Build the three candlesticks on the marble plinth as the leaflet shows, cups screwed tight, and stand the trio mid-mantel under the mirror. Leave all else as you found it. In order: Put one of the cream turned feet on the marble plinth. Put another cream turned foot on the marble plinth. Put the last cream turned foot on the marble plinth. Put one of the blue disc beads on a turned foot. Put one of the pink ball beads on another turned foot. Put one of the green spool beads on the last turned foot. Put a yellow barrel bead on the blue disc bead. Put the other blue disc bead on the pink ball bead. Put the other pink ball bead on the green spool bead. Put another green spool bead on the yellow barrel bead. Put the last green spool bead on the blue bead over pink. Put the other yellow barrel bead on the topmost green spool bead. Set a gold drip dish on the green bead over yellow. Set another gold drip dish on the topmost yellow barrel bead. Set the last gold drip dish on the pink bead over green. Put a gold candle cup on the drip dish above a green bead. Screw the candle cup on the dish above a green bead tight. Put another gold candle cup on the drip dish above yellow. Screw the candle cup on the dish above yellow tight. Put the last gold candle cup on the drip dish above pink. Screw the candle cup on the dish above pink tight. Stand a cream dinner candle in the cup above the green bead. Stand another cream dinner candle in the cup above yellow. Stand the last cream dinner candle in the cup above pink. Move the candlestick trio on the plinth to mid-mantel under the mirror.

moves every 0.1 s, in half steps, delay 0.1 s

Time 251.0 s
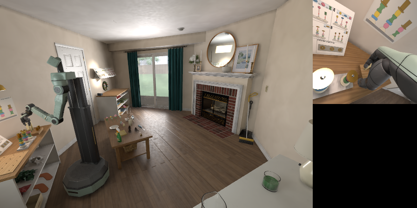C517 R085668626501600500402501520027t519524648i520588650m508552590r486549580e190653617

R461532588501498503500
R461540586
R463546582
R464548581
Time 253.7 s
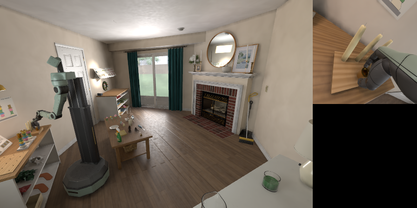C517 R066702668500600500402500518027t519524648i520588650m508552590r486549580e176643635

Rt500505500i500495500
Rt500506500i500495500
Rt500505500i500495500
Rt500504500i500495500
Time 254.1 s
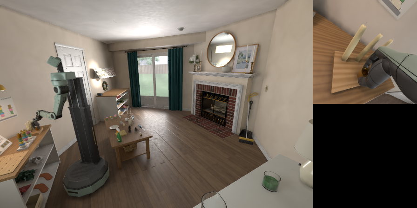C517 R066702668500600500402500518019t519529649i520583650m508552589r486549580e177643635

Rt500505500i501494500
Rt500502499i500498499
Rt501507498i501493498m500500499r500500499
Rt502513497i502488497m500500496r500500496
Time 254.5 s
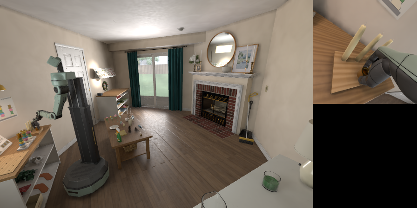C517 R066702668500600500402500518015t519532649i520579650m508552589r486549580e177643635

R500498500t501516496i502485496
R500492500m500500496r500500496
R500484500i502485496m500500496r500500497
R500472500t502515496m500500496r500500497
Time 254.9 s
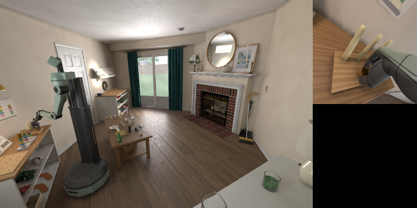C517 R066702668500600500402500518013t519533648i520578650m508553585r486549575e177643635

R501462498m500500496r500501497
R504446489
R510436474m500500496r500501497
R520436452
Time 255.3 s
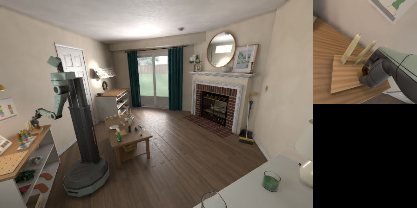C517 R066693668499600500402499518013t519534648i521578650m508553580r486549572e177644635

R529444432499502497500m500501497r500501497
R535448421499502497500
R535448418
R535450418498502499500
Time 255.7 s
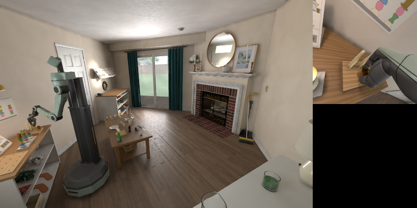C517 R072680654499600500402499519013t519534648i521578650m508554577r486551568e182648629

R535454418
R535456414499502497500
R536458412
R538464413499502497500
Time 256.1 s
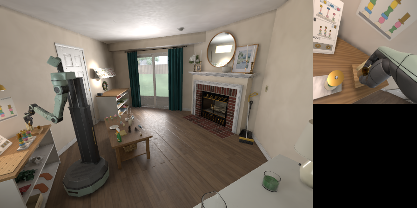C517 R080670636499600500402499521013t519534648i521578650m508554576r486551568e187651621

R538466413t503515497m500500499r500501499
R537470411498502499500
R538474409498502499500
R539476412499502497500
